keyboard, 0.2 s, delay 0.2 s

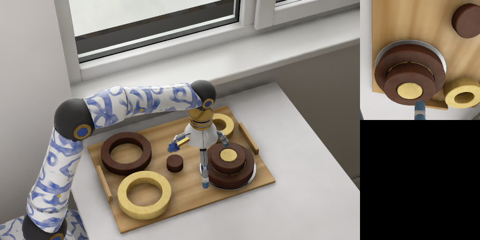R 49 1283 1078, 1 100 1, -12 -1 99, 142, tips 0 -90 142, 79 45 142, -78 45 142. Base. Camera 1379, -1 72 69, 100 1 0

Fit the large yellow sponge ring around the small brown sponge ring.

> a41 f9 s18 thumb 0 5 3 index -8 -4 4 middle 8 -4 3
